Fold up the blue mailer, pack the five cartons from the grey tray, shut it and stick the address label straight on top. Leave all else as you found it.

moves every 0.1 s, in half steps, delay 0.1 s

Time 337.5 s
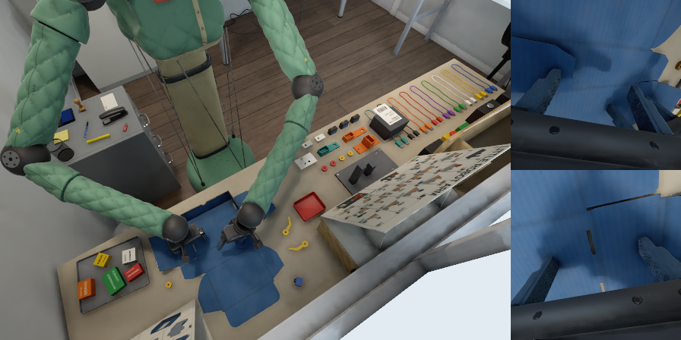C560 R429760309500600500414500449104e319661355 L467750308458588477423452457086e543670431

L562456537510500481500e545458498
L561468535514500478500
L554472531515500474500
L547474528516500472500
L545476527517500474500
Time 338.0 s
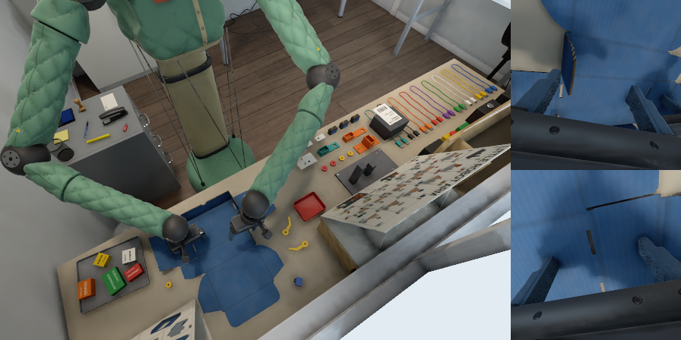C560 R429760309500600500414500449104e319661355 L481739315475596486416472454086e555659431

L531484518511500483500
hold
hold
hold
R499482504500500500460 L480500539505500493517e497498495
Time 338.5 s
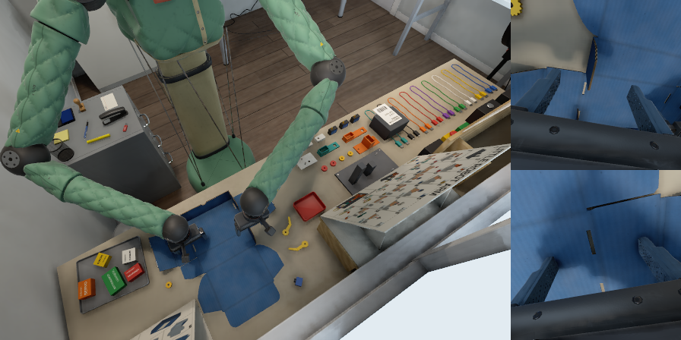C560 R429760309500600500414500449104e319661355 L487736318487599493414486452086e557654429

R498440502500502500460 L461504572509500486500e500500498
R500402500500502498460 L454512586509500484500e494508499
R497394505500502498500 L460524577507500484500e483514498
R485404524498502492460 L472548556506500490500e472524496
R472424547500502482460 L486568528503500495500
